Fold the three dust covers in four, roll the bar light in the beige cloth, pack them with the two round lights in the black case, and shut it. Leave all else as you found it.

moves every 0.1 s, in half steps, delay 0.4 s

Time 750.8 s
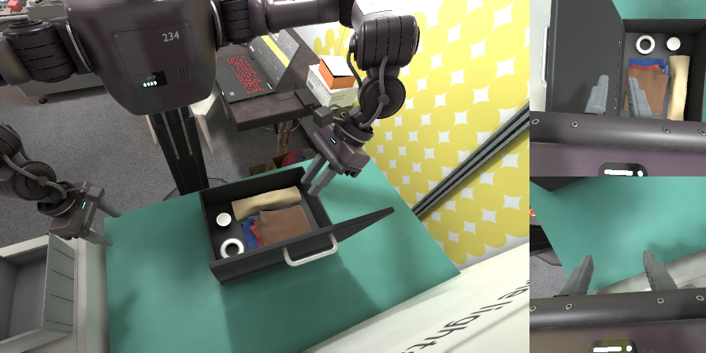C555 R418651315528596502506500400062e329578337 L530613324459586471469517594023e558561420

hold
hold
hold
L497500502
hold
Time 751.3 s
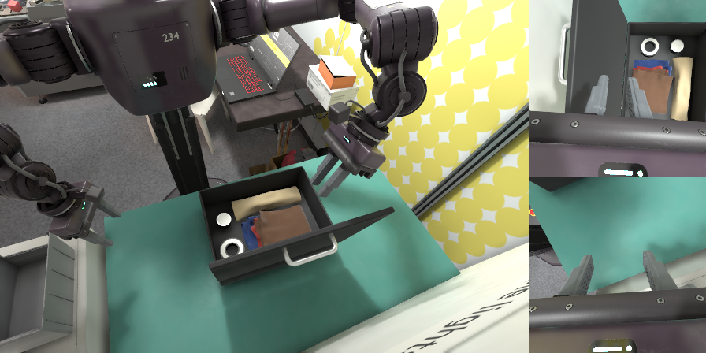C555 R418651315528596502506500400062e329579337 L533610321458585469469518593023e556558418

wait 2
L503496490501500502500
L506494475502500503497
L506494462502500503500
L509492453501500504500e469474443
L509492453502500506500e462472438
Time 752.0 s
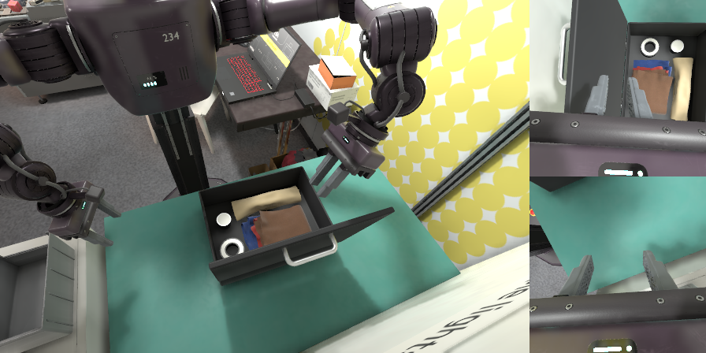C555 R418651315528596502506500400062e329579337 L532610321458585469469518593023e556558418

L508492455502500506500
L508496461502500506500
L506498465504500505500
L504498469504500505500
L501500472502500503500
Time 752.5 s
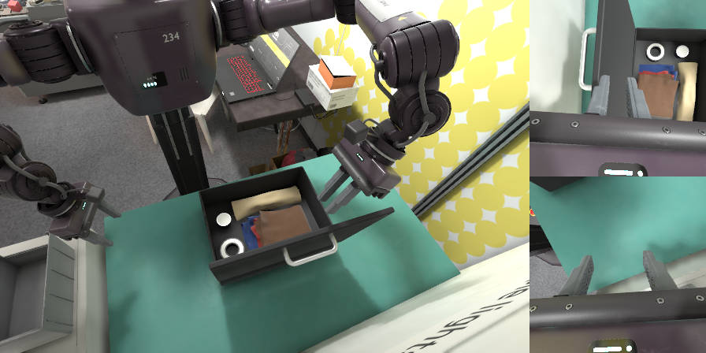C555 R418651315528596502506500400062e329579337 L535608309453584472468513594020e548553402

L500504477504500502500
L500508480507500502500
L500512480507500502500
L498514484507500502500
L497512492
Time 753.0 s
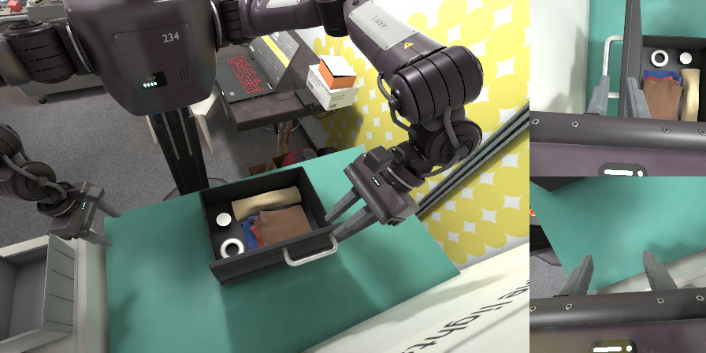C555 R418651315528596502506500400062e329579337 L536608299449583475468509594020e539552390

L496508498503500500500
L500504503
hold
L499500506
hold
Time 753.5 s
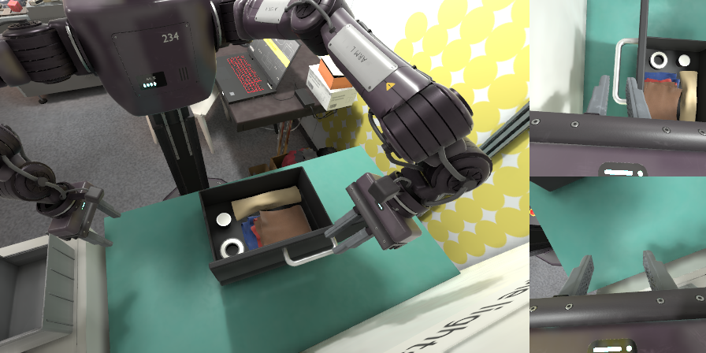C555 R418651315528596502506500400062e329579337 L536611294448583480468502595020e529555379

L499502506
L497506505501498502500
L495510504
L491516502501500502500
L487522503501500502500
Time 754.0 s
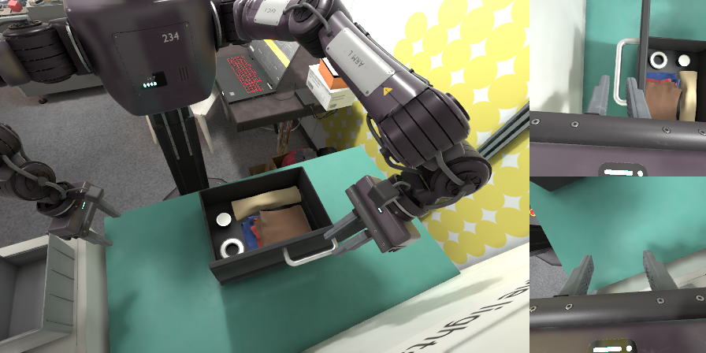C555 R418651315528596502506500400062e329579337 L536612293448583481468502595020e528556378

L487524503503498500500
L488522501503498500500
L487518503501500502500
L488518504501500502500
L490518503
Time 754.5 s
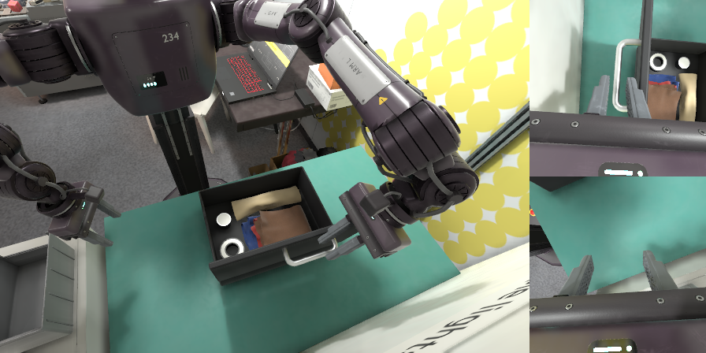C555 R418651315528596502506500400062e329579337 L534616293447583482468499595020e528558377

L490514503
L491514502
L491514502
L490512503
L491512505
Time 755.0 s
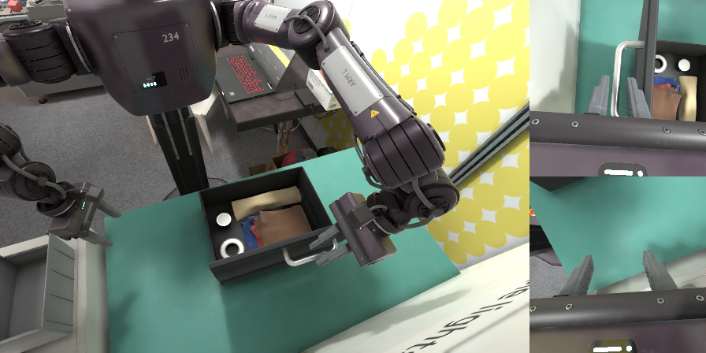C555 R418651315528596502506500400062e329579337 L531622292446583483467497594020e528561376

L492508503
L495504504
L497502505
hold
hold
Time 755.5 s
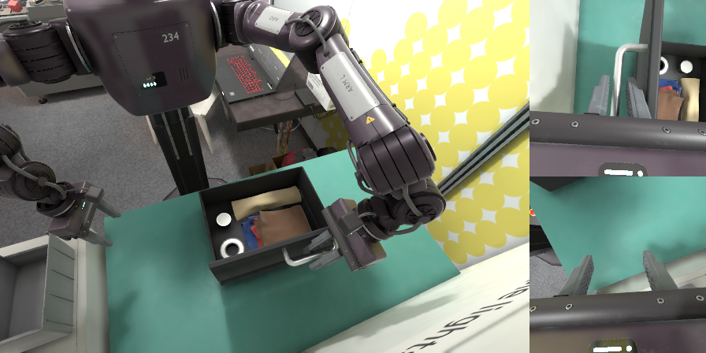C555 R418651315528596502506500400062e329579337 L528625291446583483467497594020e529563376

hold
hold
hold
L501498507
L499498508
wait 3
L499500506500500500480
